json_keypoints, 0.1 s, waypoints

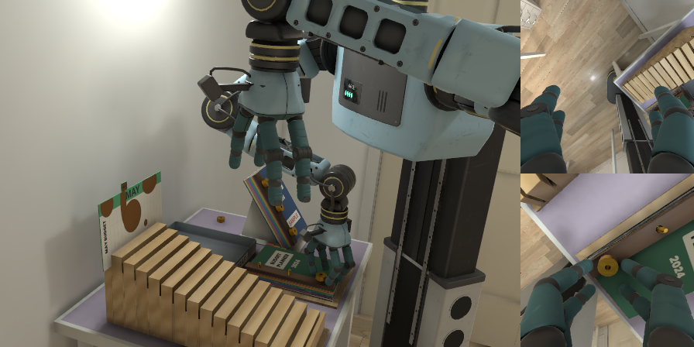R 93 -103 62, 0 0 -100, 21 -98 0, 33, tips 18 -25 131, 19 25 131, -19 24 131, -19 -24 131. L 415 219 443, 0 0 -100, 0 -100 0, 112, tips 19 66 131, 19 -66 131, -19 -66 131, -19 66 131. Base. Camera 681 778 663, -39 -86 -33, -92 40 6
{"right": {"points": [92.3, -103.3, 182.2, 86.9, -77.1, 62.2, 98.3, -129.2, 62.2], "thumb": [18.5, -24.9, 131.3], "index": [18.6, 24.7, 131.2], "middle": [-18.6, 24.0, 130.7], "ring": [-18.6, -24.0, 130.5]}, "left": {"points": [415.4, 218.5, 563.1, 415.1, 152.8, 443.1, 415.1, 284.5, 443.2], "thumb": [18.6, 66.1, 131.0], "index": [18.6, -66.1, 131.0], "middle": [-18.6, -66.1, 131.0], "ring": [-18.6, 66.1, 131.0]}, "base": [0.0, 0.0, 0.000]}

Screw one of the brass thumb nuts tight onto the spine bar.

{"right": {"points": [91.6, -103.2, 181.8, 86.0, -77.2, 61.8, 97.3, -129.1, 61.8], "thumb": [18.5, -24.8, 131.2], "index": [18.6, 24.4, 131.1], "middle": [-18.6, 23.7, 130.8], "ring": [-18.6, -23.8, 130.6]}, "left": {"points": [414.7, 218.2, 563.4, 414.6, 152.5, 443.4, 414.6, 284.2, 443.5]}, "base": [0.2, -0.1, 0.000]}
